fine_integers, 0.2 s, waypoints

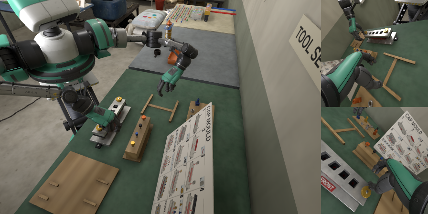R 461 30 95, 0 0 -100, 64 77 0, 36, tips 18 27 123, 24 77 126, 7 77 125, -10 40 66, -22 39 59. L 436 367 135, -1 0 -100, 0 100 0, 63, tips 15 -8 125, 23 -85 126, 6 -86 126, -10 -40 66, -21 -39 59. Base. Camera 968 -104 702, -56 46 -70, 60 80 4
46059,3042,9459,10611,29531,42,3587,1817,2660,12337,2397,7744,12554,668,7749,12527,-959,4036,6629,-2155,3880,5926,43618,36743,13456,-40,-31339,-52,6273,1506,-806,12463,2333,-8534,12587,615,-8626,12589,-1005,-3990,6607,-2108,-3920,5932,0,0,0

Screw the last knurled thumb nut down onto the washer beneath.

45915,1619,9320,10534,29557,41,3972,917,2160,12337,2395,7748,12552,666,7753,12524,-961,4039,6553,-2084,3945,5936,43617,36626,13510,-40,-31339,-75,6263,1496,-834,12463,2416,-8603,12586,614,-8609,12587,-1015,-4007,6543,-2074,-3917,5938,30,-17,-5
